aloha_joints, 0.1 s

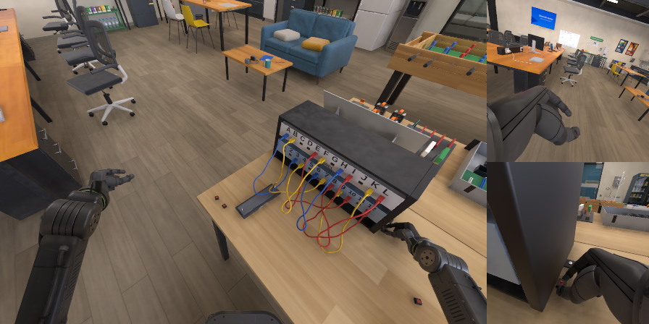R joints -21 36 19 84 49 -27 39, 412 -516 13, 46 36 -81, 61 -79 0, 4, tips 13 26 105, 13 49 106, 6 36 56, -8 34 50, -18 33 46. L joints -14 27 14 136 9 -65 92, 470 335 256, 72 -38 -57, -47 -89 0, 12, tips 13 -22 104, 13 -57 105, 6 -37 62, -8 -34 55, -18 -33 50. Torso joints 870. Base. Head 0 48. Camera 130 0 688, 67 0 -74, 0 -100 0
[-0.236, 0.473, 0.251, 2.370, 0.161, -1.135, 1.602, 0.15, 0.013, -0.022, 0.104, 0.013, -0.057, 0.105, 0.006, -0.037, 0.062, -0.008, -0.034, 0.055, -0.018, -0.033, 0.050, -0.365, 0.621, 0.330, 1.460, 0.855, -0.464, 0.686, 0.05, 0.013, 0.026, 0.105, 0.013, 0.049, 0.106, 0.006, 0.036, 0.056, -0.008, 0.034, 0.050, -0.018, 0.033, 0.046, 0.870, 0.000, 0.000, 0.000, -0.001, 0.839]

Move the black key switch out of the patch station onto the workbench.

[-0.236, 0.473, 0.251, 2.370, 0.161, -1.135, 1.602, 0.15, 0.013, -0.022, 0.104, 0.013, -0.057, 0.105, 0.006, -0.037, 0.062, -0.008, -0.034, 0.055, -0.018, -0.033, 0.050, -0.365, 0.621, 0.329, 1.459, 0.855, -0.463, 0.685, 0.00, 0.014, 0.032, 0.104, 0.014, 0.043, 0.104, 0.006, 0.036, 0.056, -0.008, 0.035, 0.050, -0.018, 0.034, 0.045, 0.870, 0.000, 0.000, 0.000, -0.001, 0.839]
